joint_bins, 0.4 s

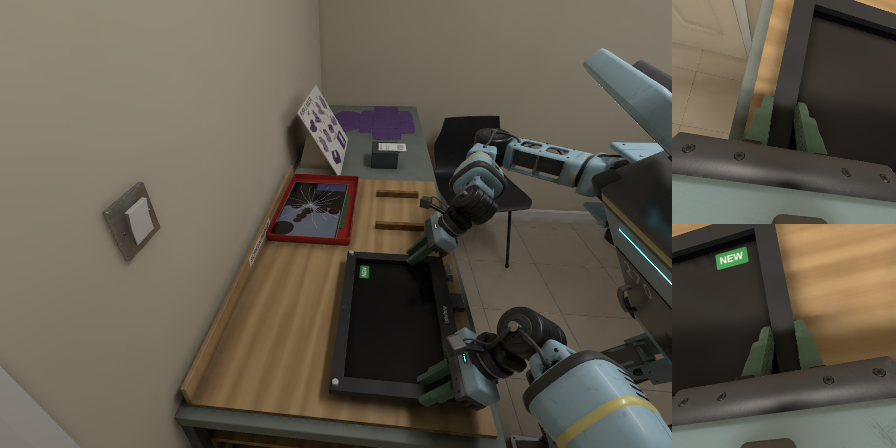R joints 121 45 -94 121 50 -80 82, 561 -177 62, 61 -1 -79, -1 -100 0, 26. L joints 122 47 -95 121 50 -77 80, 564 188 62, 62 0 -78, 0 -100 -1, 26. Torso joints 338. Base. Camera 679 534 656, 9 -81 -57, -99 -10 -2

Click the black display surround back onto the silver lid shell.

126 127 127 127 125 129 129 23 126 128 127 126 126 130 128 23 128 128 128 128
